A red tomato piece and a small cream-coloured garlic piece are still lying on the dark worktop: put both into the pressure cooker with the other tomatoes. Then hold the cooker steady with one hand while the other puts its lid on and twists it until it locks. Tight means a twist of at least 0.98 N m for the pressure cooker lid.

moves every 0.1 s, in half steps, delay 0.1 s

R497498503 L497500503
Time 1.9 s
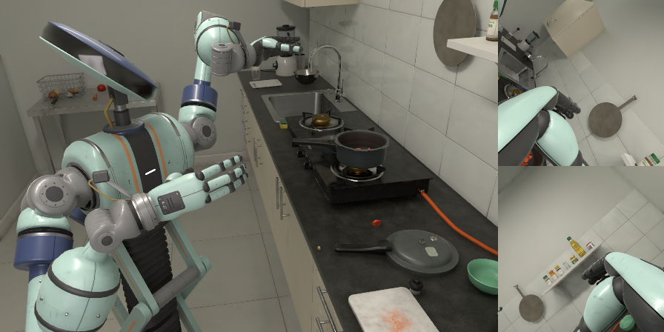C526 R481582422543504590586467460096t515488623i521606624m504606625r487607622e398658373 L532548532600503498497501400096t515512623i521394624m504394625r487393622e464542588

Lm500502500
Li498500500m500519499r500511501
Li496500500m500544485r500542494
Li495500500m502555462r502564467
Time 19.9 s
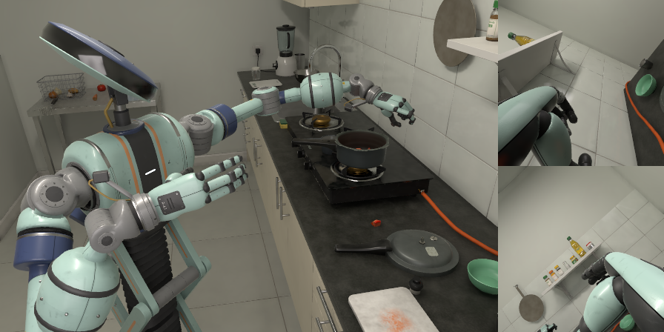C526 R481582422543504590586467460096t515488623i521606624m504606625r487607622e398658373 L627624567566574485470544585031t516485608i516422608m506456574r490460566e508607601

L538486447472478486500
L532492454471476490500
L527502459473474492500
L521512468478474497500
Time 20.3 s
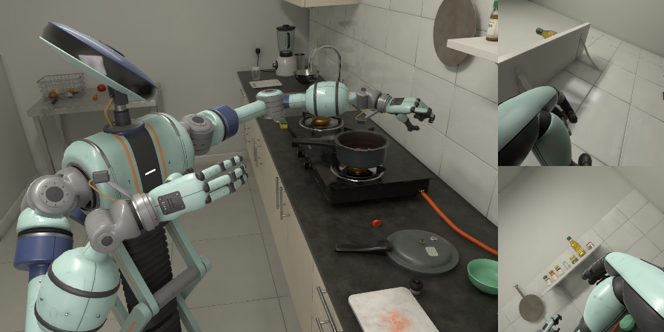C526 R481582422543504590586467460096t515488623i521606624m504606625r487607622e398658373 L637620555576563482463563568031t516485608i516422608m506456574r490460566e511609598

L518516475481476502500
L512514480483480503500
Re507504504 L503510486488486499500e526494473
L497504493494492501500e521488478
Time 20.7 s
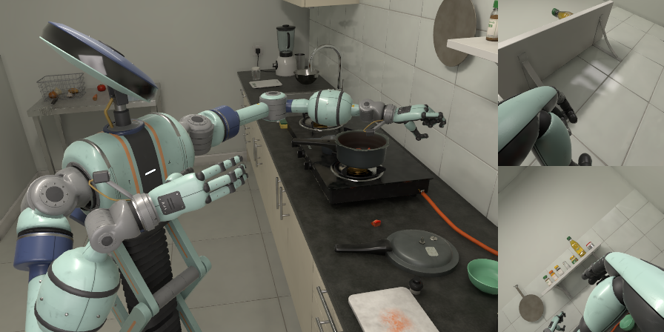C526 R481582422543504590586467460096t515488623i521606624m504606625r487607622e398658373 L642623548579560487453572551031t516485608i516422608m506456574r490460566e513610596

L494500499496492501500
L495502497496492501500
L497504497497492503500
L497504497497494503500
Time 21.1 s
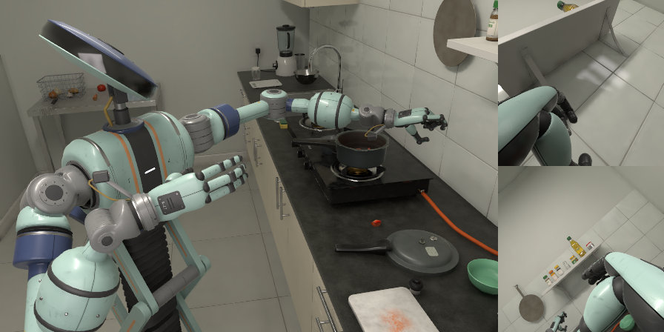C526 R481582422543504590586467460096t515488623i521606624m504606625r487607622e397658373 L642625547579560488450574544031t516485608i516422608m506456574r490460566e514608596

L497502497495494503500
L497504497495492503500
L497506495495490505500
L496524491492482510500
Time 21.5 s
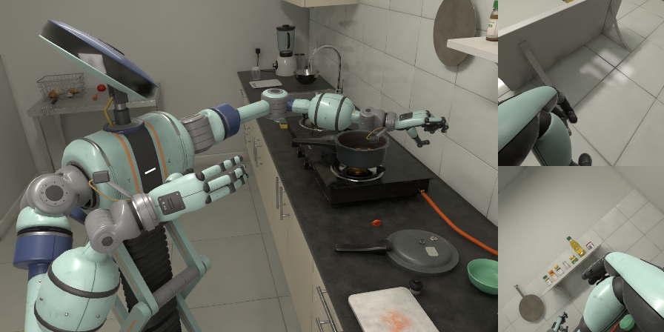C526 R481582422543504590586467460096t515488623i521606624m504606625r487607622e397658373 L642627547578562491446574539031t516485608i516422608m506456574r490460566e514607595

L495546487490474516500
L488560487491470521500
L480564490493470525500
L473568492494472527500
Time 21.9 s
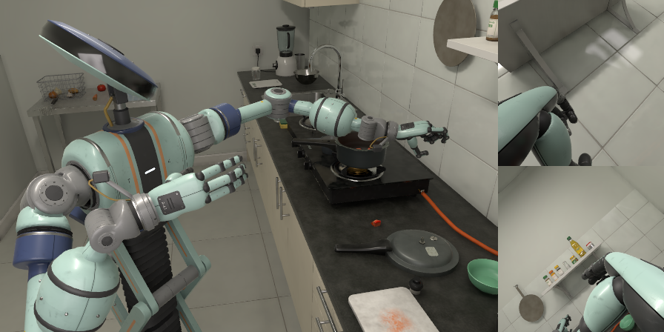C526 R481582422543504590586467460096t515488623i521606624m504606625r487607622e397658373 L641637544572569499433570524031t516485608i516422608m506456574r490460566e517606593

L466570495496474528500
L460568496498476528500
L456568495502476529500
L450566493504478529500e531504462
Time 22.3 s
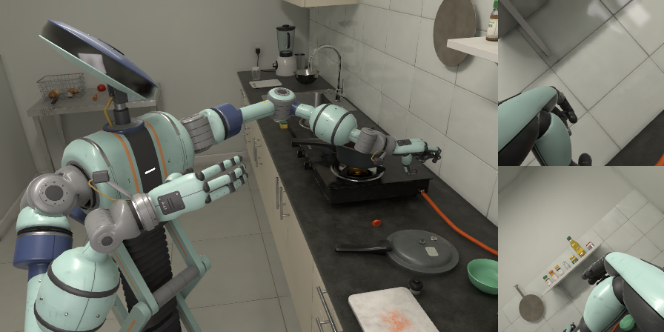C526 R481582422543504590586467460096t515488623i521606624m504606625r487607622e397658373 L634652543556582509417555507031t516485608i516422608m506456574r490460566e519606590

L444566494505480532500e528506463
L439564497505480534500
L437558497507482532500
L433560496509484533500
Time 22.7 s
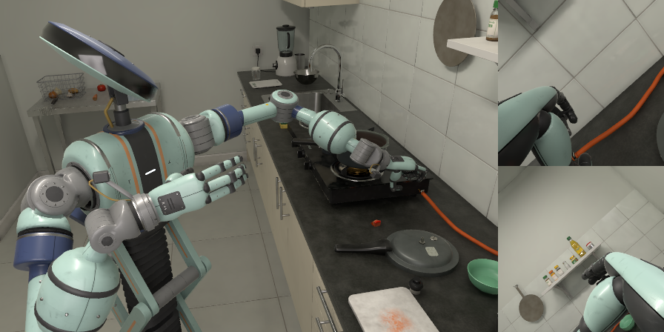C526 R481582422543504590586467460096t515488623i521606624m504606625r487607622e398658373 L622667542533592519407535494031t516485608i516422608m506456574r490460566e521607587

L431560498509484535500
L431558498509484535500
L437554497510486531500
L449542499507488524500
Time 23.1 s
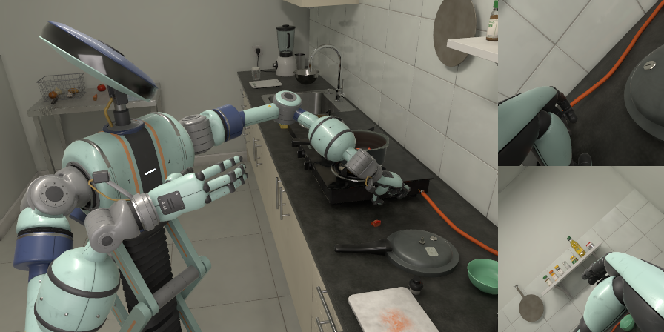C526 R481582422543504590586467460096t515488623i521606624m504606625r487607622e398658373 L607681541507596528402512483031t516485608i516422608m506456574r490460566e524608584

L465526499504492517500
L481512502
hold
hold
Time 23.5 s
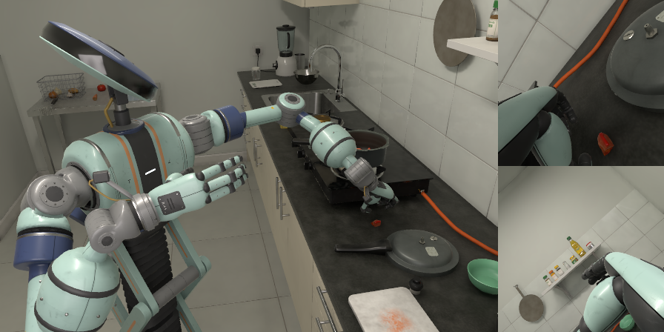C526 R481582422543504590586467460096t515488623i521606624m504606625r487607622e398658373 L599687541493595532403500477031t516485608i516422608m506456574r490460566e526608581

L498498502
L498502502
L497514503500498500500
L497526505500496500500e524504462
